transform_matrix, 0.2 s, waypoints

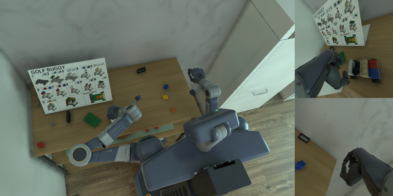R 521 -207 151, 50 0 -87, 86 9 50, 0, tips 18 40 106, 20 51 108, 7 44 67, -10 42 60, -22 40 55. L 372 305 122, 0 0 -100, -71 -71 0, 12, tips 18 -28 106, 18 -66 107, 6 -44 73, -10 -40 63, -21 -39 58. Base. Camera -117 363 1268, 43 -20 -88, -28 -96 9
right matrix: -0.074 0.862 0.501 0.521 0.996 0.086 -0.002 -0.207 -0.045 0.499 -0.865 0.151; gripper: 0.000; thumb: 0.018 0.040 0.106; index: 0.020 0.051 0.108; middle: 0.007 0.044 0.067; ring: -0.010 0.042 0.060; little: -0.022 0.040 0.055
left matrix: 0.709 -0.705 0.005 0.372 -0.705 -0.709 -0.004 0.305 0.006 0.000 -1.000 0.122; gripper: 0.012; thumb: 0.018 -0.028 0.106; index: 0.018 -0.066 0.107; middle: 0.006 -0.044 0.073; ring: -0.010 -0.040 0.063; little: -0.021 -0.039 0.058
base: 0.000 0.000 0.000

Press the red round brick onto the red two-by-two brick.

right matrix: -0.073 0.862 0.501 0.520 0.996 0.086 -0.002 -0.208 -0.045 0.499 -0.865 0.151; thumb: 0.018 0.041 0.104; index: 0.019 0.050 0.107; little: -0.021 0.040 0.054
left matrix: 0.881 -0.474 -0.001 0.359 -0.474 -0.881 -0.001 0.349 0.000 0.001 -1.000 0.125; index: 0.018 -0.066 0.108; middle: 0.006 -0.044 0.074; ring: -0.010 -0.040 0.065; little: -0.021 -0.039 0.059
base: 0.000 0.000 0.001
